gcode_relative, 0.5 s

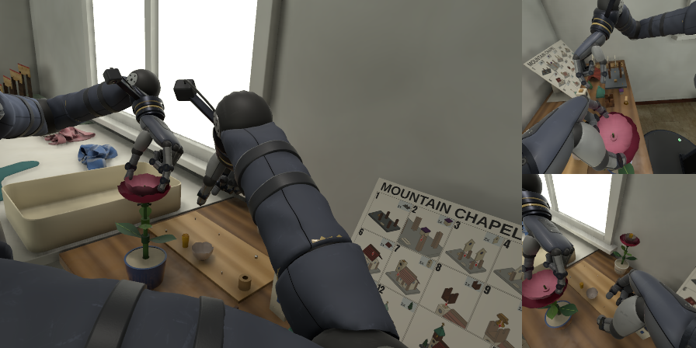R 432 39 251, -26 37 -89, 82 58 0, 18, tips 15 23 124, 15 70 126, 6 44 74, -10 40 66, -21 39 59. L 351 165 238, -40 -27 -88, -55 83 -1, 47, tips 16 -4 124, 15 -87 126, 6 -45 63, -10 -43 56, -22 -42 51. Camera 200 -467 503, 52 78 -35, 85 -52 11

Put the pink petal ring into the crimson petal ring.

T1 G91 G1 X0.0 Y0.0 Z0.0 A0.0 B0.0 C0.0 S18.7
T2 G91 G1 X0.3 Y0.0 Z1.9 A0.5 B0.1 C0.3 S52.7
T2 M100 (thumb) -0.4 11.8 -0.3
T2 M100 (index) -0.7 -11.4 -0.3
